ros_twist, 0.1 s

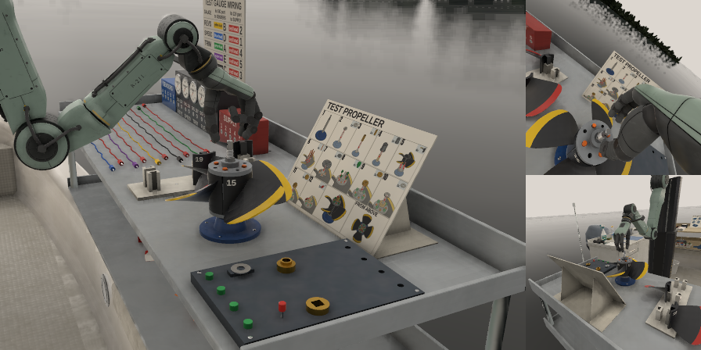R 574 -19 1124, 2 3 -100, 100 4 2, 52, tips 19 20 149, 31 92 150, 8 92 150, -13 48 79. Base. Camera 69 -1185 1466, 43 84 -33, 89 -45 1

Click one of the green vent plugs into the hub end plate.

twist: {linear: {x: 0.003, y: -0.001, z: 0.044}, angular: {x: 0.00, y: 0.00, z: 0.00}}
gripper: {position: 0.053}
thumb: {thumb_x: 0.000, thumb_y: 0.000, thumb_z: 0.000}
index: {index_x: 0.000, index_y: 0.000, index_z: 0.000}
middle: {middle_x: 0.000, middle_y: 0.000, middle_z: 0.000}
ring: {ring_x: 0.000, ring_y: 0.000, ring_z: 0.000}
cmd_vel: {linear: {x: 0.000, y: 0.000}, angular: {z: 0.00}}
